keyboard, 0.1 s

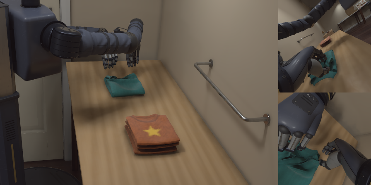R 12 782 1845, 11 90 -43, -21 44 87, 26, tips 15 26 125, 21 68 126, 4 67 125, -13 68 122, -27 70 110. L -118 785 1803, 12 86 -49, -32 51 80, 26, tips 15 -26 124, 21 -68 125, 4 -67 125, -12 -68 121, -28 -70 109. Camera 864, 3 46 89, 100 -7 0

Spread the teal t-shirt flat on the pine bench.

-
